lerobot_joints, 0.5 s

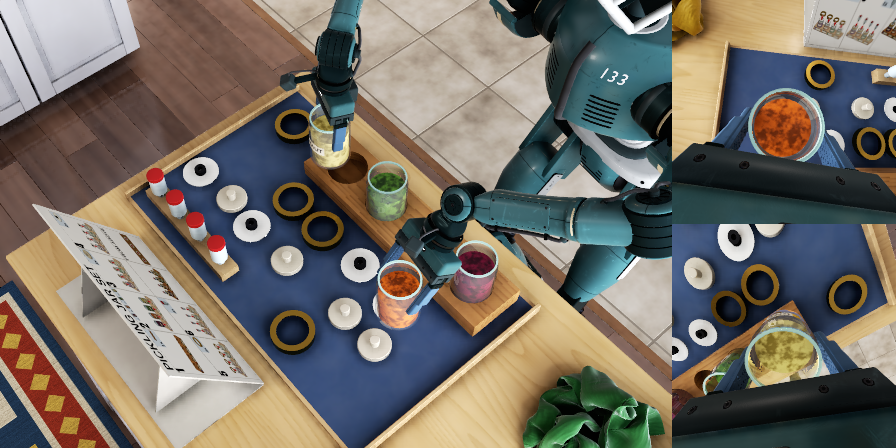R joints 117 49 -119 99 -79 76 58, 492 -264 171, 9 -2 -100, -22 -98 0, 81. L joints 115 24 -124 99 -107 54 82, 578 99 161, 57 -1 -82, -2 -100 0, 81. Torso joints 364. Base. Camera 1039 682 1497, -28 -47 -84, -84 54 -2
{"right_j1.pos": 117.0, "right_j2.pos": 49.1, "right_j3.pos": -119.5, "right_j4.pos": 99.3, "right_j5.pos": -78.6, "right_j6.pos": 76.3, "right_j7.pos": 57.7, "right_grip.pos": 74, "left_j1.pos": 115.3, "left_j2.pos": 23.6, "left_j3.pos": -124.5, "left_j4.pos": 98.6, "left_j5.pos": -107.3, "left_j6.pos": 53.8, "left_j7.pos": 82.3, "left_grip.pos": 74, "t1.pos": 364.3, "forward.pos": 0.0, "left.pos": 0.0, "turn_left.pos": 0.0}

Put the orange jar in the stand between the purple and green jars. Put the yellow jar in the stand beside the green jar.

{"right_j1.pos": 117.2, "right_j2.pos": 48.8, "right_j3.pos": -119.9, "right_j4.pos": 105.9, "right_j5.pos": -79.9, "right_j6.pos": 74.9, "right_j7.pos": 63.8, "right_grip.pos": 63, "left_j1.pos": 119.4, "left_j2.pos": 15.8, "left_j3.pos": -119.9, "left_j4.pos": 113.3, "left_j5.pos": -109.1, "left_j6.pos": 63.3, "left_j7.pos": 102.3, "left_grip.pos": 63, "t1.pos": 364.3, "forward.pos": -0.1, "left.pos": 0.0, "turn_left.pos": 0.0}
